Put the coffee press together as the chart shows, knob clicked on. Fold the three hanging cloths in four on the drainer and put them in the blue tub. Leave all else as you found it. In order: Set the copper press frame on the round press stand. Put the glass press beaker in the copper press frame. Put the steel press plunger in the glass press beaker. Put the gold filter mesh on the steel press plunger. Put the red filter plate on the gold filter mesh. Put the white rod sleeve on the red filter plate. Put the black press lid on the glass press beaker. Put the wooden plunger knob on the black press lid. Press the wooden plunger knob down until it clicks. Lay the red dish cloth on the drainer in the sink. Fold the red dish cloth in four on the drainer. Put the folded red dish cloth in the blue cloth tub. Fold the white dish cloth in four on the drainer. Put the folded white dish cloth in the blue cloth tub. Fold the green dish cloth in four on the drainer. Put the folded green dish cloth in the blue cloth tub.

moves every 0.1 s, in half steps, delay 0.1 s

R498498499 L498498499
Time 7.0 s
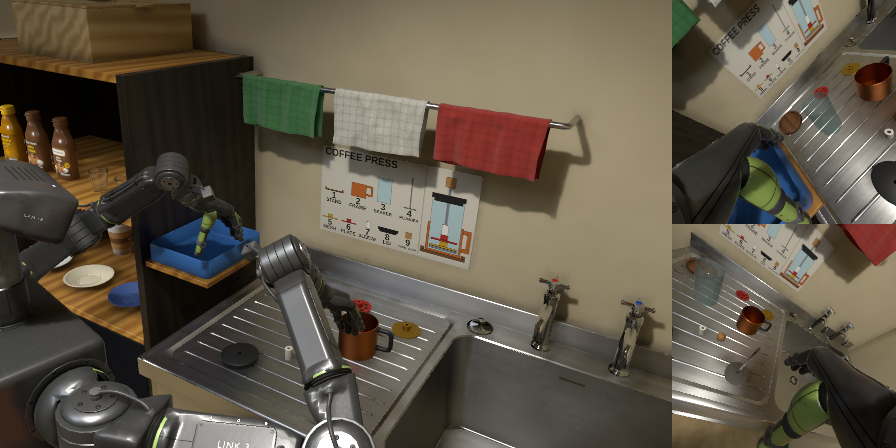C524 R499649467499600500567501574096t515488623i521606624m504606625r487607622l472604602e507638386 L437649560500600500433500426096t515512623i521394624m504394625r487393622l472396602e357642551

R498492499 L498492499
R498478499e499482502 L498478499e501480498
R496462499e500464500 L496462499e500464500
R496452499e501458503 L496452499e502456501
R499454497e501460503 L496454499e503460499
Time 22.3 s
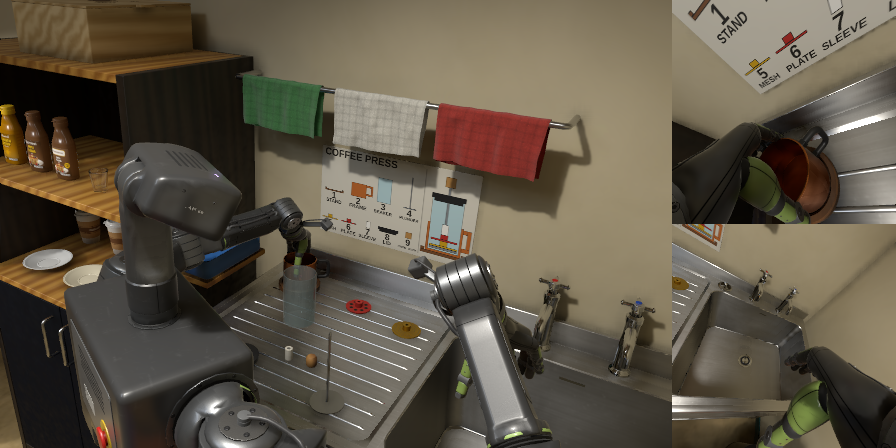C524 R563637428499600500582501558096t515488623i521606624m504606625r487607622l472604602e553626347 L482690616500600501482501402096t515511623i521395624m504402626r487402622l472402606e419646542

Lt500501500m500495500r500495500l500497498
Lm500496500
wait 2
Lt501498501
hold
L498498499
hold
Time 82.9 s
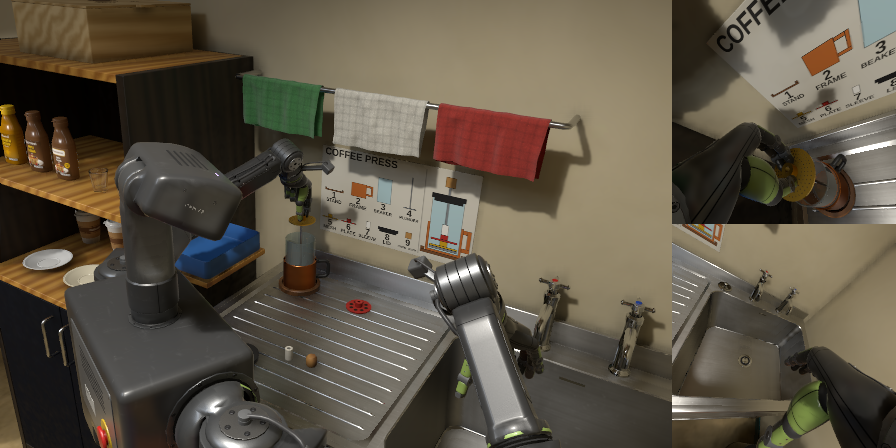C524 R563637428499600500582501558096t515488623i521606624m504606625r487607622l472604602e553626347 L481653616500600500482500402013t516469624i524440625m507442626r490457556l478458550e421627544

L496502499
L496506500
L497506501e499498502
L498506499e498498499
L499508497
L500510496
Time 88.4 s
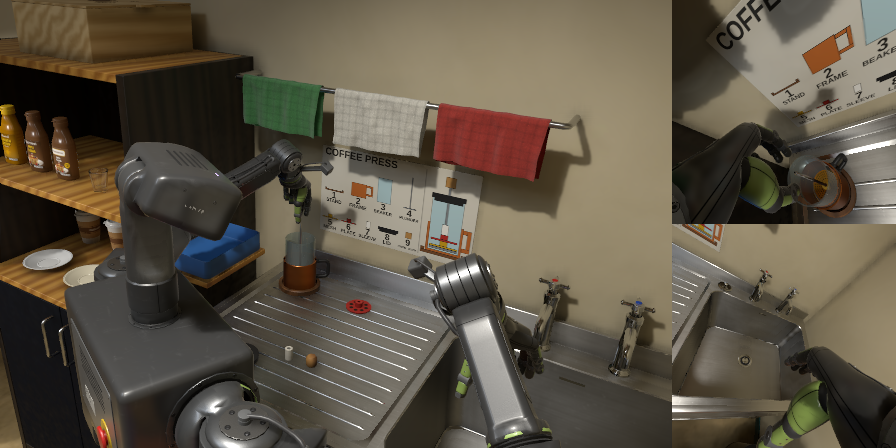C524 R563637428499600500582501558096t515488623i521606624m504606625r487607622l472604602e553626347 L481651616500600500482500402037t515479625i524428626m506427625r490460566l479461560e422626544

hold
hold
hold
L512498485500502500500e504494500
L530498473500506500500
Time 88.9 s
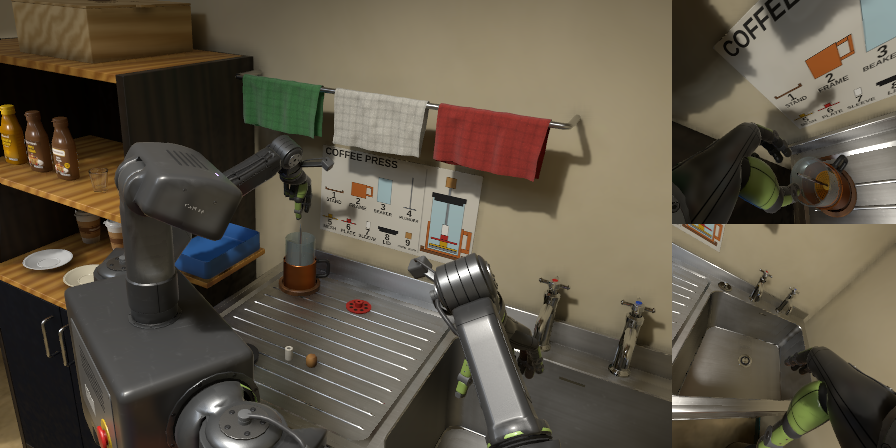C524 R563637428499600500582501558096t515488623i521606624m504606625r487607622l472604602e553626347 L482651615500600500481500402037t515479625i524428626m506427625r490460566l479461560e422626544

L542496465500508500500
L548500459500510500500
L558508456501514498500
L563518454500516500500
L564528456500518500500
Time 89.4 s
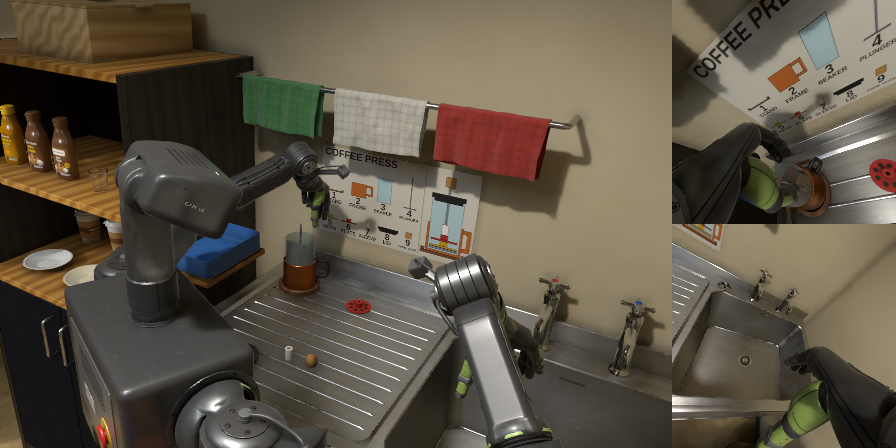C524 R563637428499600500582501558096t515488623i521606624m504606625r487607622l472604602e553626347 L497653605500600500470500405037t515479625i524428626m506427625r490460566l479461560e427628543

L565538461500520500500
L561542464500522500500
L561544466500520500500e529516492
L558546467501520498500e530512495
L555548470501520498500e533522492
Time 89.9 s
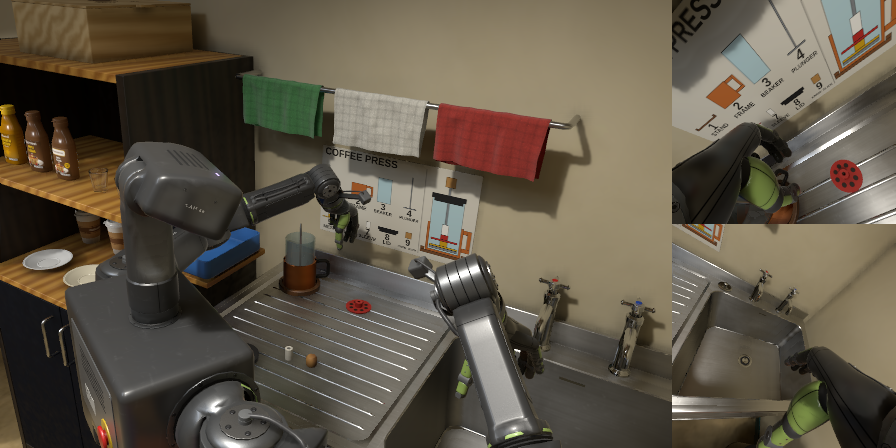C524 R563637428499600500582501558096t515488623i521606624m504606625r487607622l472604602e553626348 L514665595500600500452500412037t515479625i524428626m506427625r490460566l479461560e434633542

L547556473500518500500e532528489
L537566478500512500500e521528489
L520572486501506498500
L510574491
L501566496
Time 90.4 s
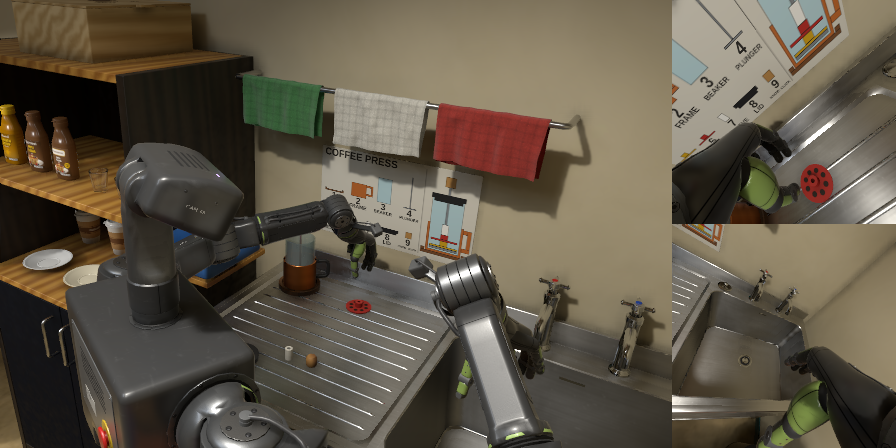C524 R563637428499600500582501558096t515488623i521606624m504606625r487607622l472604602e553626348 L523682591500600500444500417037t515479625i524428626m506427625r490460566l479461560e439639540

L498556499
L498544499
L499532497
L499514497
hold
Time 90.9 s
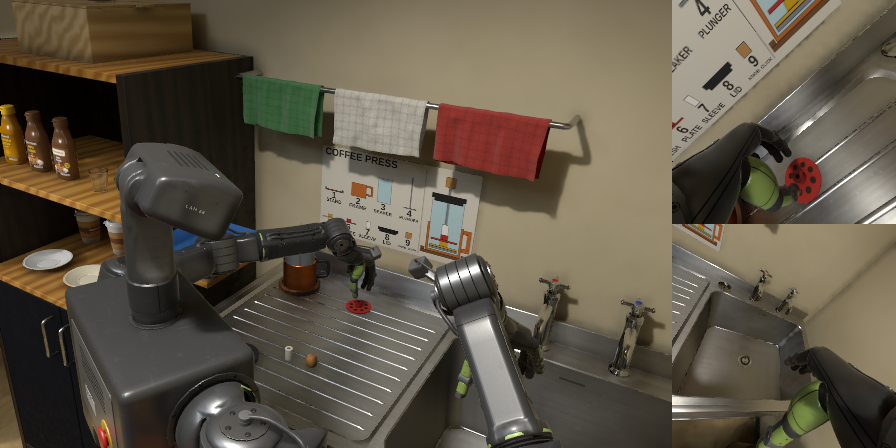C524 R563637428499600500582501558096t515488623i521606624m504606625r487607622l472604602e553626347 L523695591500600500444500417037t515479625i524428626m506427625r490460566l479461560e439646538

hold
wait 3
L496498500
hold
hold
L499496497
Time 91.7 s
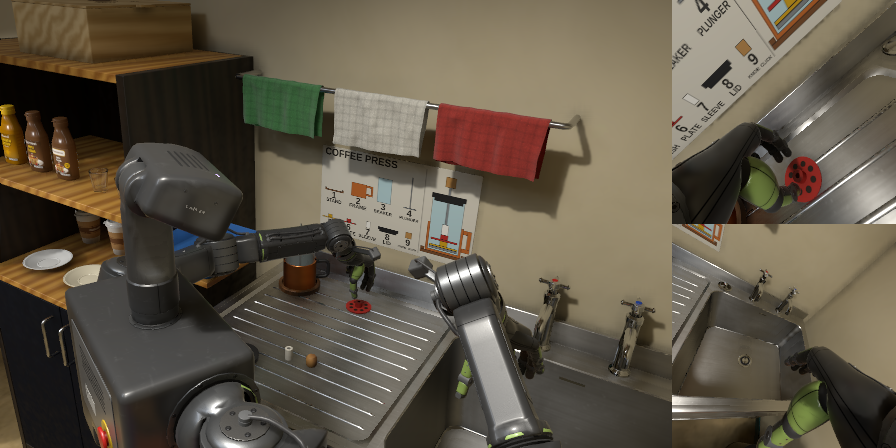C524 R563637428499600500582501558096t515488623i521606624m504606625r487607622l472604602e553626347 L523695591500600500444501417037t515479625i524428626m506427625r490460566l479461560e439646538

hold
L499504497
L496518499497500501500
L494526498
L494528498500500500500
L497526497
L499520497
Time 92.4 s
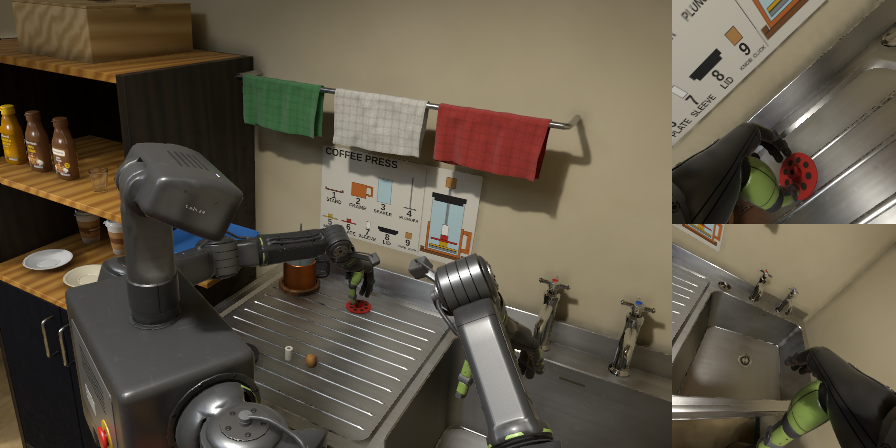C524 R563637428499600500582501558096t515488623i521606624m504606625r487607622l472604602e553626348 L522701591500600499444499417037t515479625i524428626m506427625r490460566l479461560e440649538

L498512499
L498506499
hold
hold
hold
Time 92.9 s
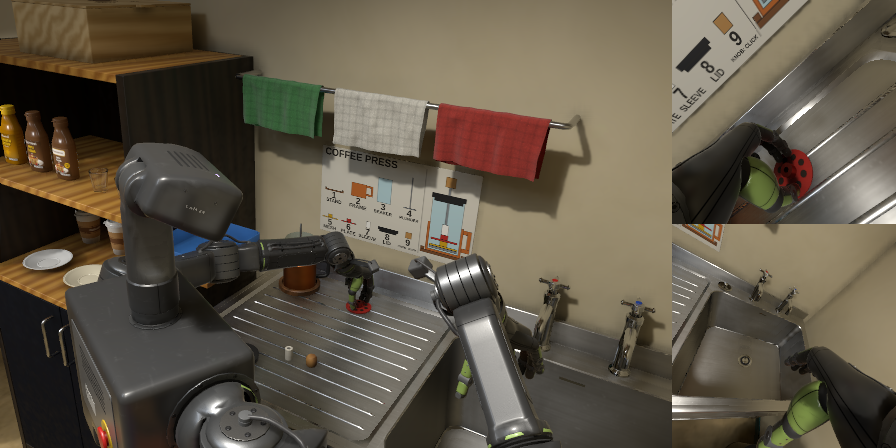C524 R563637428499600500582501558096t515488623i521606624m504606625r487607622l472604602e553626347 L523704591500600499444500417037t515479625i524428626m506427625r490460566l479461560e440650537

Lt500494500i500506500m500505500
hold
Lt500495500i500506500m500505500
Lt500495500i500506500m500505500
Lt500495500i500506500m500505500
Lt500495500i499506500m500505500
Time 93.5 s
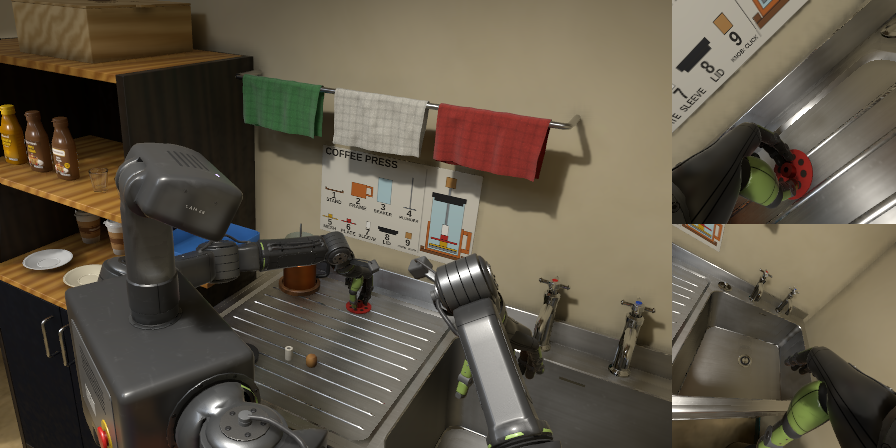C524 R563637428499600500582501558096t515488623i521606624m504606625r487607622l472604602e553626347 L523704591500600499444500417019t515471625i524438626m506436625r490460566l479461560e440650537

Lt500495500i499507500m500505500
Lt500500499i500503500m500505500
Li500501499m500505500
Lt501493498i499505498m500501499
Lt501487497i499506498m500501498r500500497l500500498
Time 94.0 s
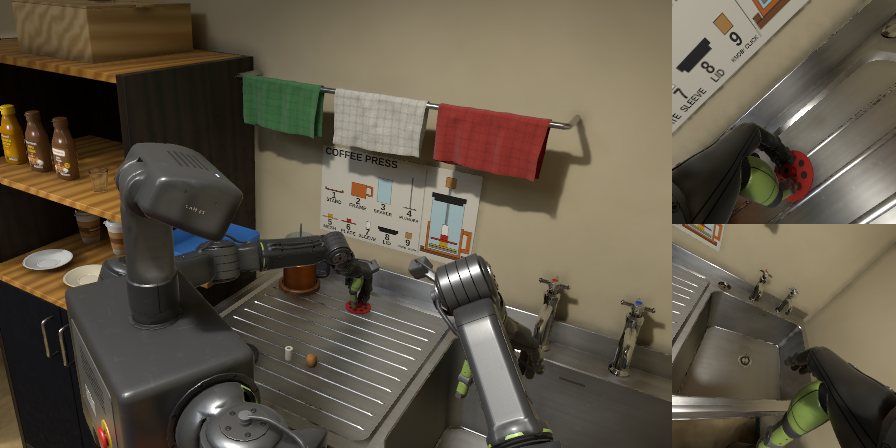C524 R563637428499600500582501558096t515488623i521606624m504606625r487607622l472604602e553626347 L523704591500600500444500417014t515471624i524442626m506441626r490460566l479461560e440650537

Lt501487497
Lm500503498r500500497l501500497
Li499506498m500504498r500500497
Li499507498l501500498
Lr500500497l500500498
Li498507498l500500498
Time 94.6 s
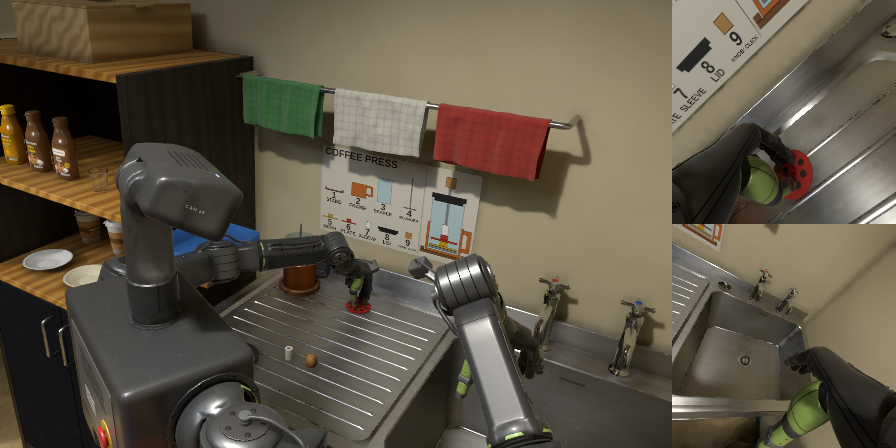C524 R563637428499600500582501558096t515488623i521606624m504606625r487607622l472604602e553626348 L523704591500600500444500417012t515468624i525442626m506440625r491460561l480461556e440650537

L497488497m500504499r500500497l500500498
L497472497t502489497l500500498
L496456499t502488497m500505498r499499498l500499498
L495446496
L492436499l500499499e496472509
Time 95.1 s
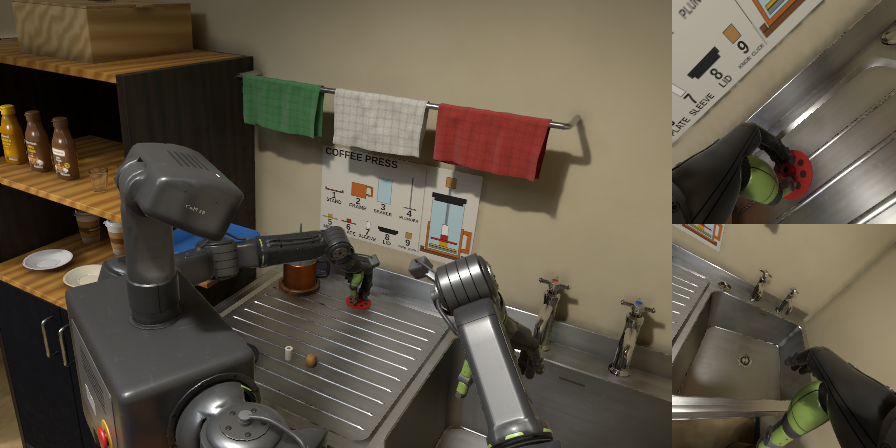C524 R563637428499600500582501558096t515488623i521606624m504606625r487607622l472604602e553626347 L522699590500600500444500417012t515468624i524442626m506440625r490460558l479460553e439648538

L489430500500498500500r500499499l500499499e492464510
L483426504500494500500i498508497
L476422508500492500500t501487496r500499499l500499499
L472420513500492500500
L469420514500490500500r500498499
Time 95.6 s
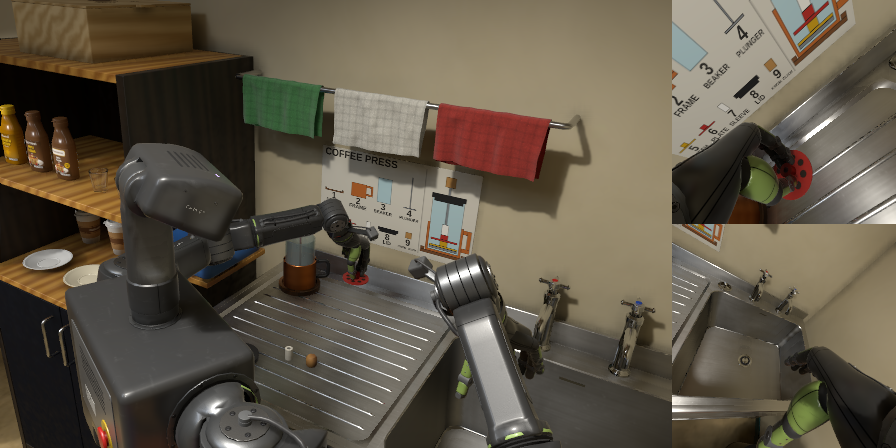C524 R563637428499600500582501558096t515488623i521606624m504606625r487607622l472604602e553626348 L518678592500600500448500415012t515468624i524442626m507440625r490458556l478458551e435638541

L470418512500490500500t502486496m499505498
L469418514500492500500
L469420514499492502500
L464422516499490502500
L455432523500488500500
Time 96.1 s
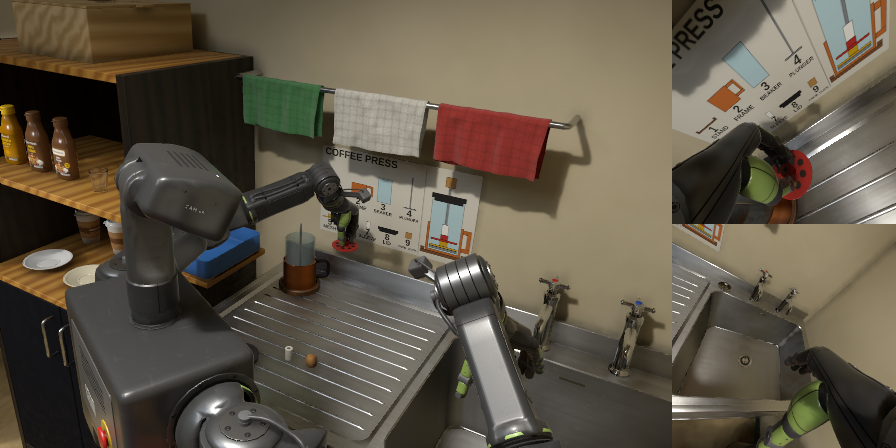C524 R563637428499600500582501558096t515488623i521606624m504606625r487607622l472604602e553626348 L511659596500600500454500411012t515468624i524442626m506440625r490457556l478458551e433631542

L444448534502484501500
L437468540502480501500
L434486543500480500500e475484503
L436496544500482500500e475488503
L442498540500484500500e484496502
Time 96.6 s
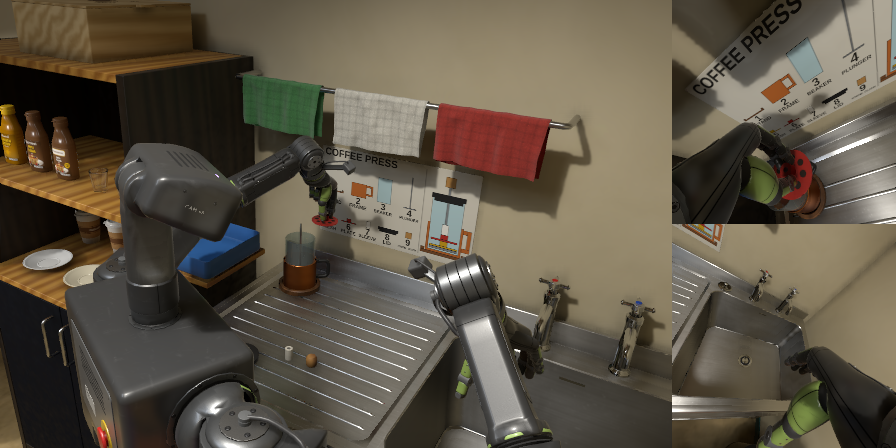C524 R563637428499600500582501558096t515488623i521606624m504606625r487607622l472604602e553626348 L494647607500600500471500404012t515468624i524442626m506440625r490457556l478458551e426624543

L449500532500486500500
L455500528500488500500
L463506522502490501500
L477514515502494501500
L487518506
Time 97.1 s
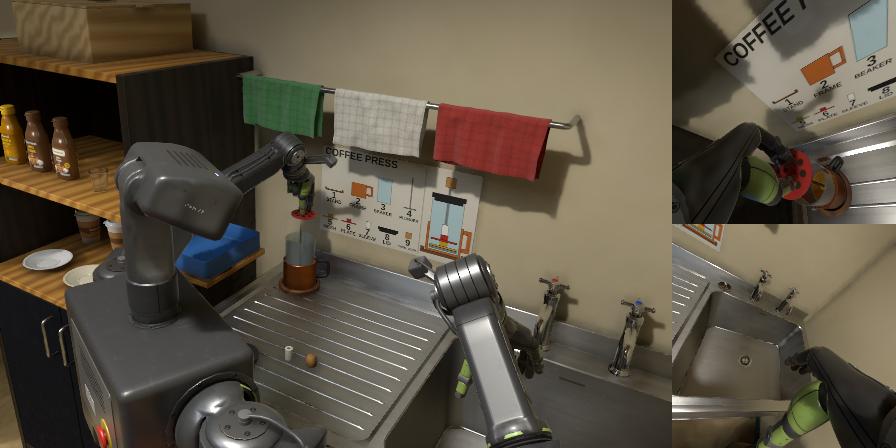C524 R563637428499600500582501558096t515488623i521606624m504606625r487607622l472604602e553626347 L482649615500600500482500402012t515468624i524442626m506440625r490457556l478458551e422625544

L494516500
L499510497
hold
hold
hold
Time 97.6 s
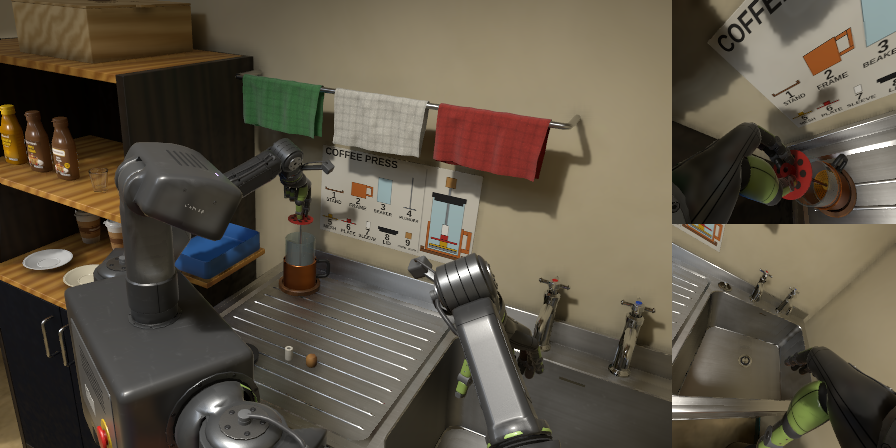C524 R563637428499600500582501558096t515488623i521606624m504606625r487607622l472604602e553626347 L481652616500600500482500402012t515468624i524442626m506440625r490457556l478458551e421627544

hold
hold
L500498496
hold
L500498496
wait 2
L499500497
L499506497
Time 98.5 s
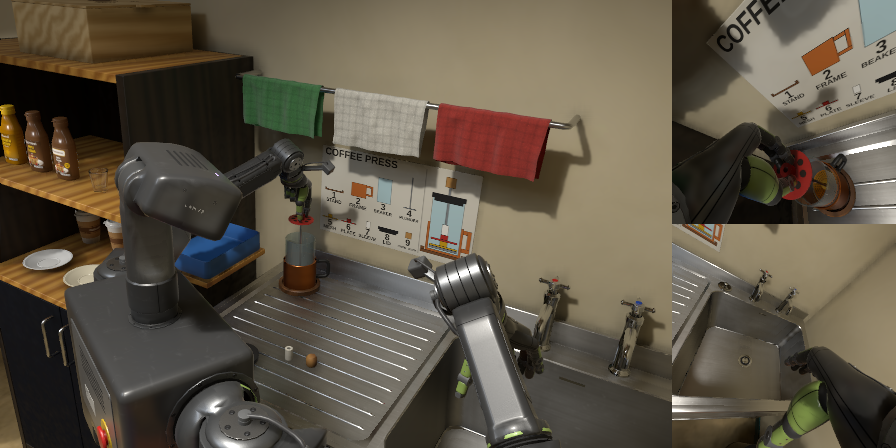C524 R563637428499600500582501558096t515488623i521606624m504606625r487607622l472604602e553626347 L481653616500600500482500402012t515468624i524442626m506440625r490457556l478458551e421627544

L498508499
L498506499
L499506497
L500508496
L497508497
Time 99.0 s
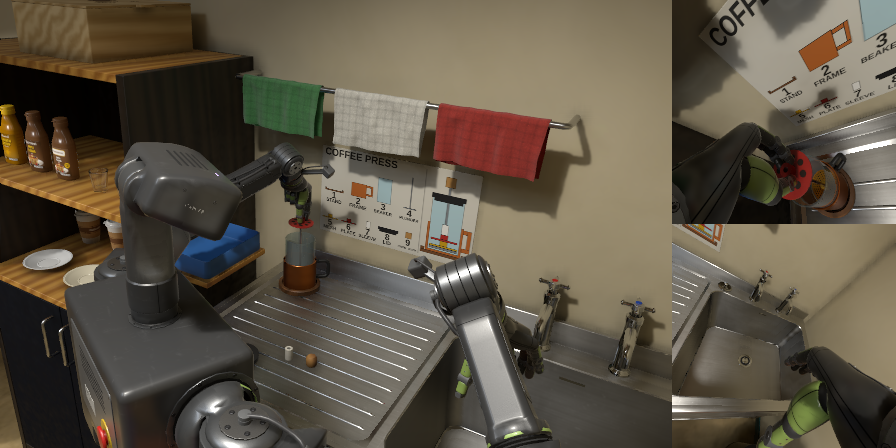C524 R563637428499600500582501558096t515488623i521606624m504606625r487607622l472604602e553626347 L481656616500600500482500402012t515468624i524442626m506440625r490457556l478458551e421628544

L497508497
L499508497
L499508497t501487496
L499508497
L499506497
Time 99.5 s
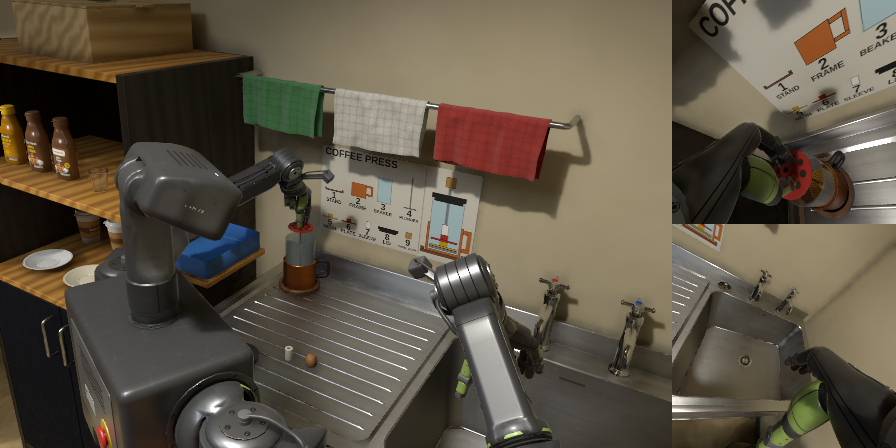C524 R563637428499600500582501558096t515488623i521606624m504606625r487607622l472604602e553626347 L481658616500600500482500402012t515468624i524442626m506440625r490457556l478458551e420629544

L499502497
hold
hold
L499506497
L499514497
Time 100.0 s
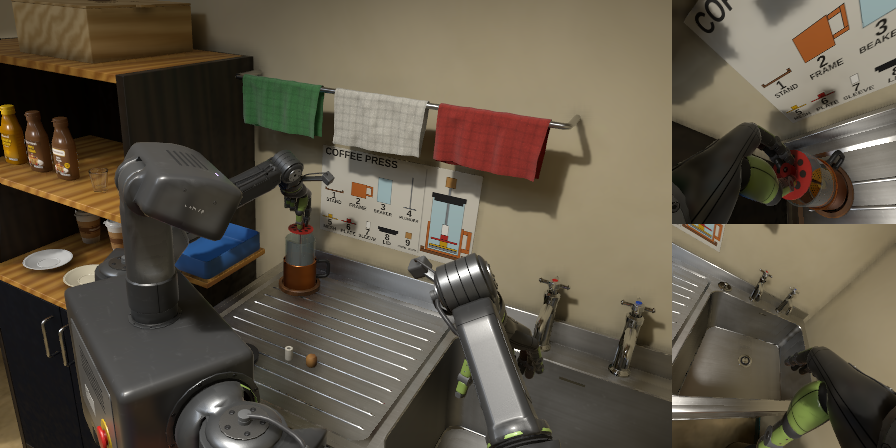C524 R563637428499600500582501558096t515488623i521606624m504606625r487607622l472604602e553626347 L481660616500600500482500402012t515468624i524442626m506440625r490457556l478458551e420630544

L497518497
L499518497
L499520497
L500518496
L499518497
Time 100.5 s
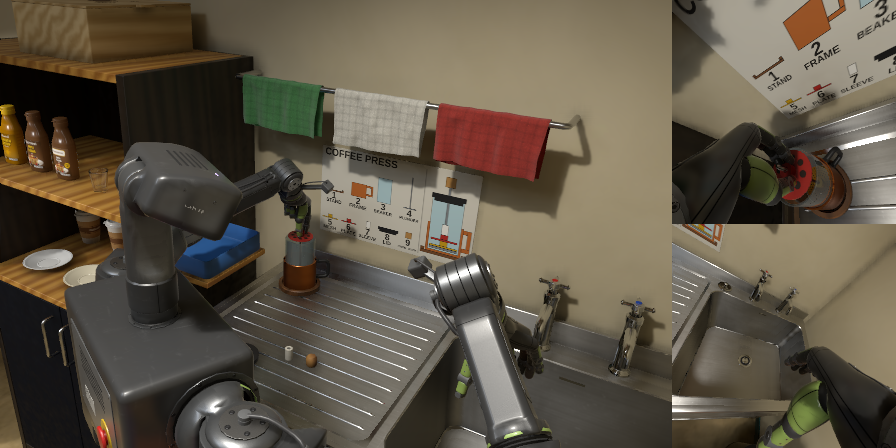C524 R563637428499600500582501558096t515488623i521606624m504606625r487607622l472604602e553626347 L481666616500600500482500402012t515468624i524442626m506440625r490457556l478458551e418633544

L499516497
L499508497
hold
hold
Lt501490498i499507498m500504499
Lt500497499i500502499m500501499
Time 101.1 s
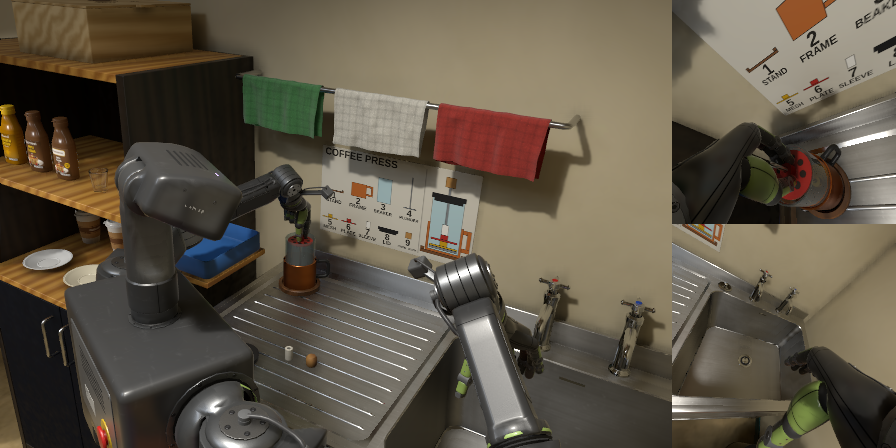C524 R563637428499600500582501558096t515488623i521606624m504606625r487607622l472604602e553626347 L481669616500600500482500402012t515468624i524442626m506440625r490457556l478458551e418634544

Lt500501500i500499500m500499500
Lt500503500i499497500m500497500
Lt500504500i500495500m500495500
Lt501511499i500486499m500488500r500502504l500502504
Lt501508500i500488500m500491501l500501503
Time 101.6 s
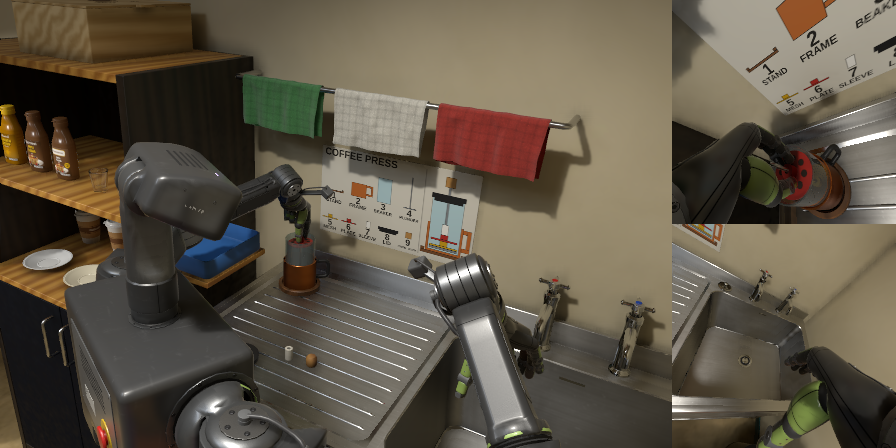C524 R563637428499600500582501558096t515488623i521606624m504606625r487607622l472604602e553626347 L481669616500600500482500402021t514472624i524437626m506435625r490457556l478458551e418634544

Li500493500m500495500r500502506l501502505
Ll500500503
Lr500500504l500500503
Lt500499500m501500500r500500502l500500502
Lr500500502
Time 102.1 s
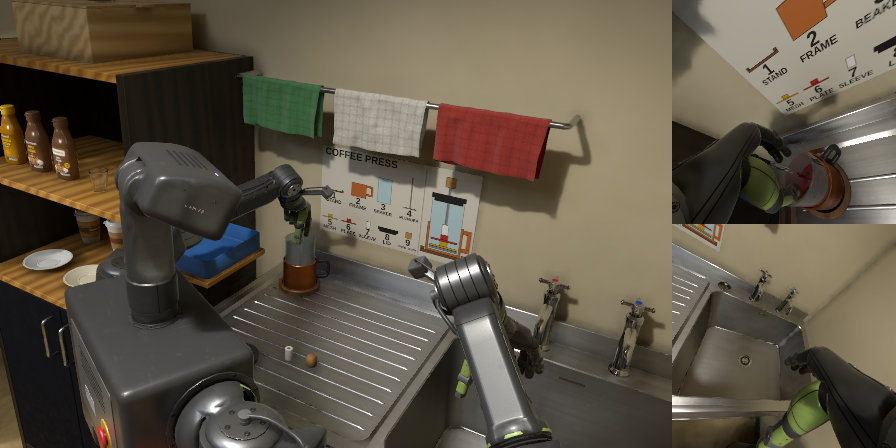C524 R563637428499600500582501558096t515488623i521606624m504606625r487607622l472604602e553626347 L481669616500600500482500402036t515479624i524427626m506428625r490459564l478460558e418634544

Lr500500502l501500501
Ll501500501
hold
Ll500501501
hold
L500494496
L500478496
L499458497
L499442497
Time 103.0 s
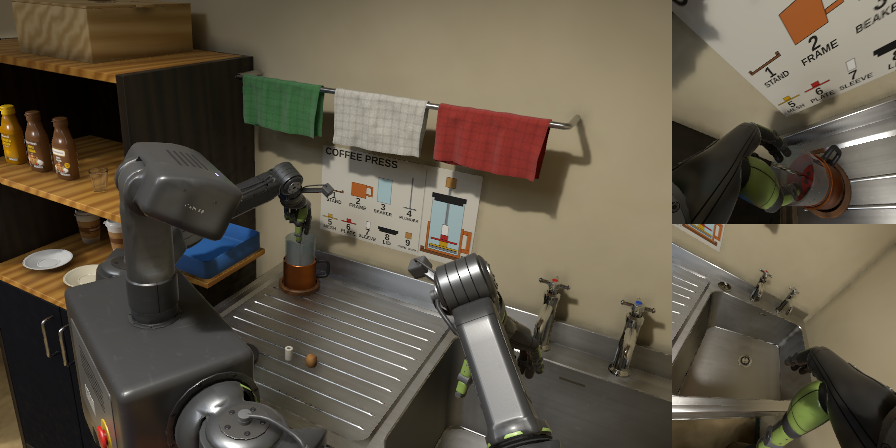C524 R563637428499600500582501558096t515488623i521606624m504606625r487607622l472604602e553626347 L481664616500600500482500402036t515478624i524427626m507428625r490459566l479461560e419632544

L499436497
L499436497
L499442497
Re499500502 L500464496e511478500
hold
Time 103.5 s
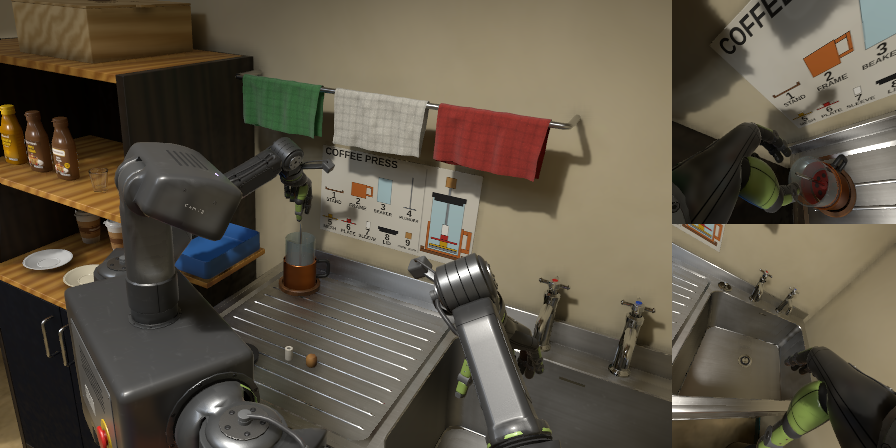C524 R563637428499600500582501558096t515488623i521606624m504606625r487607622l472604602e553626347 L481650616500600500482500402036t515478624i524427626m507428625r490459566l479461560e422626544

hold
hold
hold
L500496478500502500500
L503496458500504500500
L505498442500508500500
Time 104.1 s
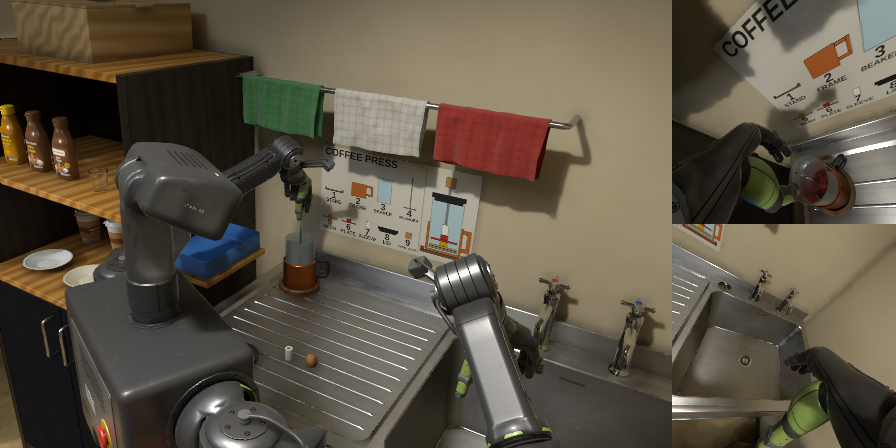C524 R563637428499600500582501558096t515488623i521606624m504606625r487607622l472604602e553626347 L481650614500600500482500402036t515478624i524427626m507428625r490459566l479461560e421626544

L505500431498508499500
L505500420498510499500
L506502414500512500500
L503508409500516500500
L501512408498520499500
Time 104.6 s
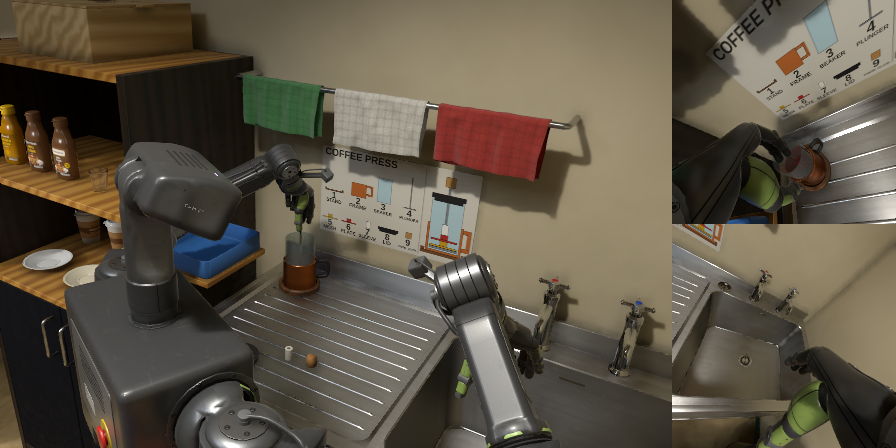C524 R563637428499600500582501558096t515488623i521606624m504606625r487607622l472604602e553626347 L483651593500600501472501404036t515478624i524427626m507428625r490459566l479461560e408630544

L497514409498522499500e459500495
L494514410497522501500
L494516410497522501500
L494518410498524499500
L494518410498524499500
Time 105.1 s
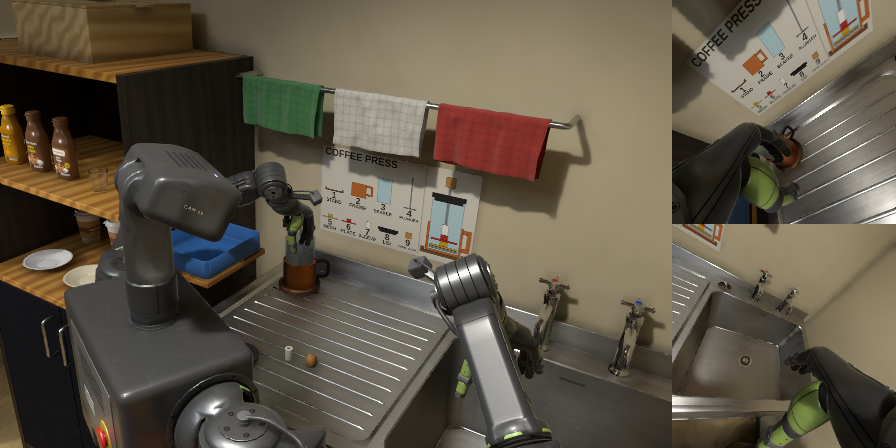C524 R563637428499600500582501558096t515488623i521606624m504606625r487607622l472604602e553626348 L482656568500600501453501412036t515478624i524427626m507428625r490459566l479461560e397631542

L494516410498522499500
L494516410498522499500
L494520410497522501500
L495526414499524502500
L494534421500524500500
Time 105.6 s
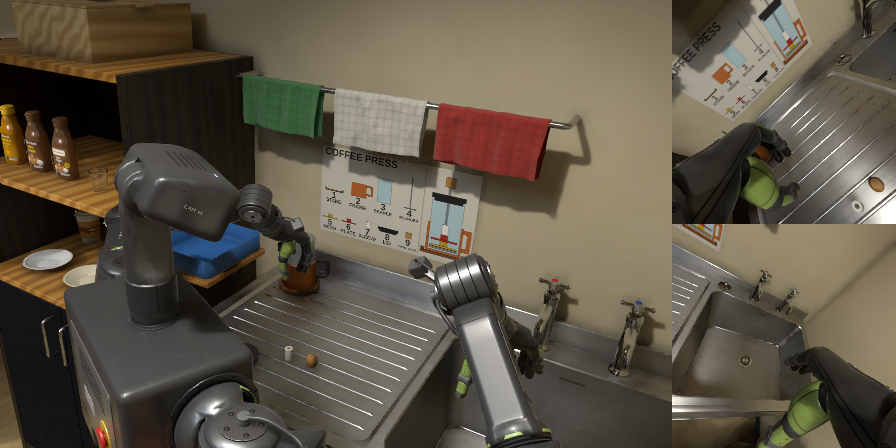C524 R563637428499600500582501558096t515488623i521606624m504606625r487607622l472604602e553626348 L481661544500600500435500424036t515478624i524427626m507428625r490459566l479461560e392632540

L496552434498518499500
L495568451498510499500
L496576471
L498578489
L500570496
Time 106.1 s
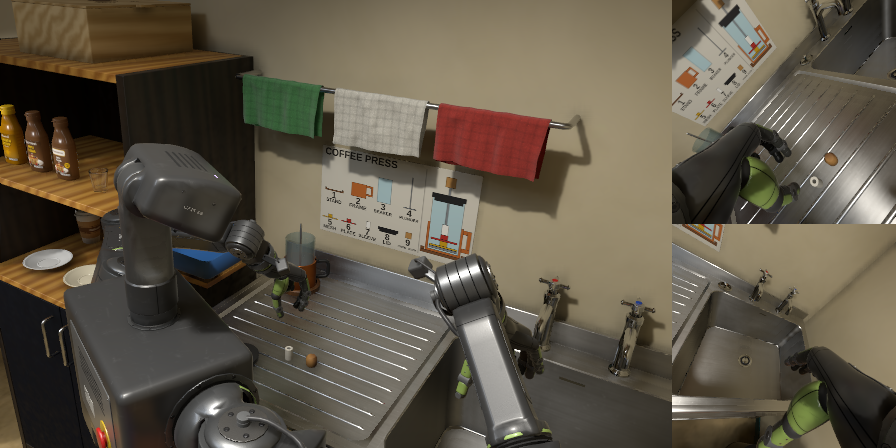C524 R563637428499600500582501558096t515488623i521606624m504606625r487607622l472604602e554626348 L480677531500600500427500432036t515478624i524427626m507428625r490459566l479461560e390635540

L499558497e503508499
L498544499
L498532499
L499518497
L498504499
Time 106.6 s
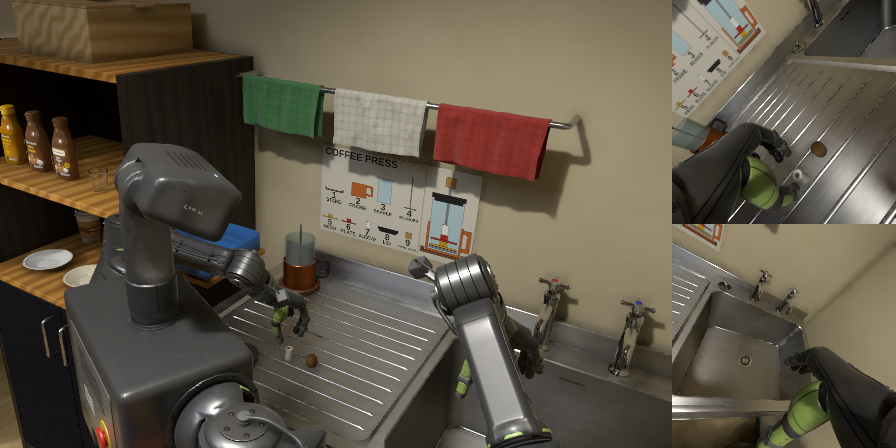C524 R563637428499600500582501558096t515488623i521606624m504606625r487607622l472604602e553626348 L480693530500600500427500432036t515478624i524427626m507428625r490459566l479461560e390638539

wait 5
L498498499
hold
hold
L497510501t500497500i500502500m500501500
L497520501t500493498i499504499m500503499r500500499l500500499
L497524501t500498500i500502500m500501500r500501500l501500500
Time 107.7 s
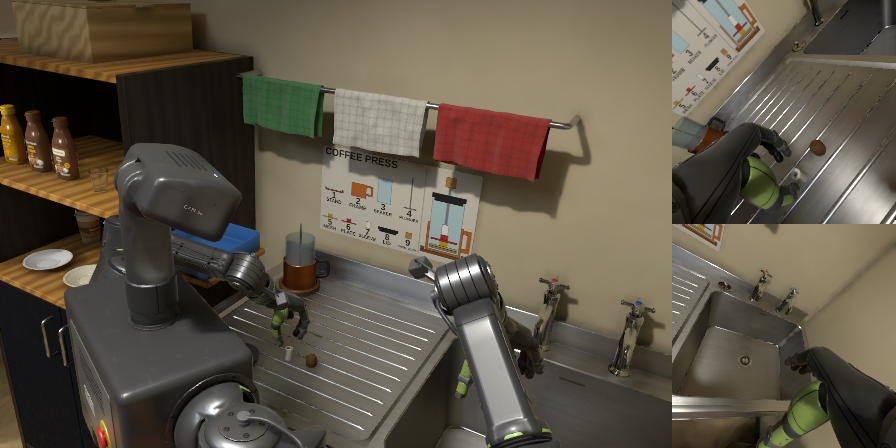C524 R563637428499600500582501558096t515488623i521606624m504606625r487607622l472604602e553626348 L480695531500600500427500432033t515477624i524429626m507428625r490459566l479461560e390639539

L497524501t500495499i500503499m500503499r500500499l500500499
L498524499500500500500t500500501i500501500m500500501r500500501l500500501
L499524497t500495499i500503500m500502500r500500499l500500499
L498520499t500503501i500499501m500500501r500500501l500500501
L498514499
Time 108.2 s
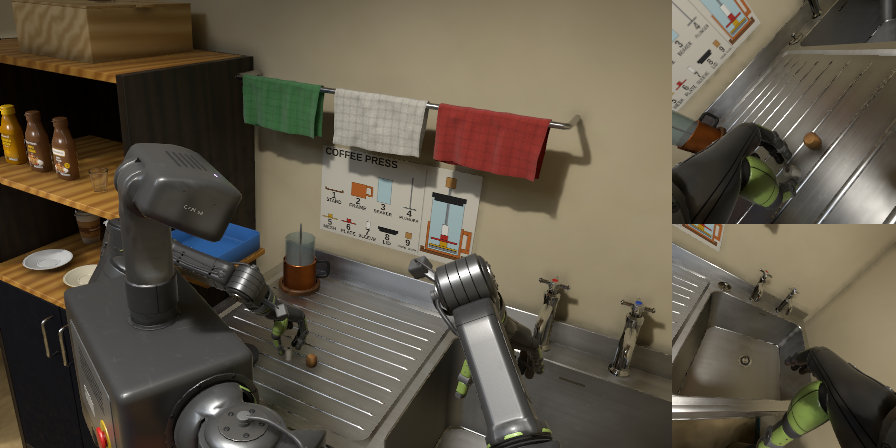C524 R563637428499600500582501558096t515488623i521606624m504606625r487607622l472604602e553626348 L480702531500600500427500432025t515471624i524432625m507431625r490460565l479461559e390641539

L498508499
hold
hold
hold
Lt500494500i500506500m500505500
hold
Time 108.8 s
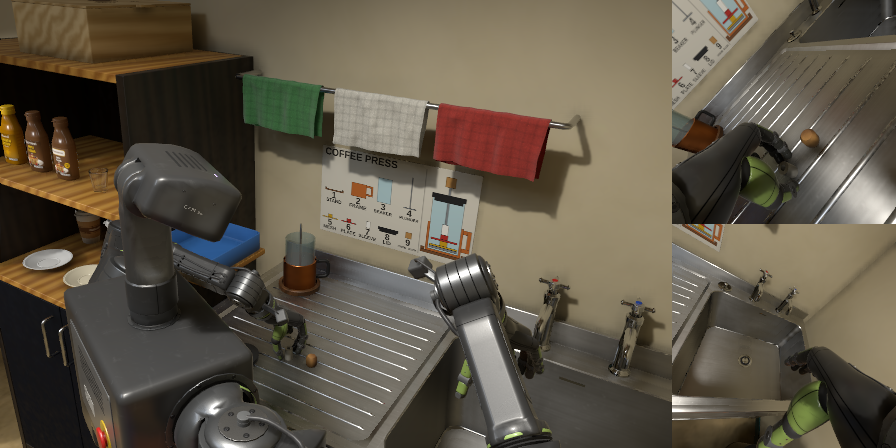C524 R563637428499600500582501558096t515488623i521606624m504606625r487607622l472604602e553626348 L480703531500600500427500432027t515474625i524432626m507432626r490460566l478461560e390641539

Lt500494500i500507500m500506500
Lt500495500i500507500m500506500
Lt500495500i500507500m500506500
Lt500495500i500507500m500506500
Lt500497499i500503499m500501499
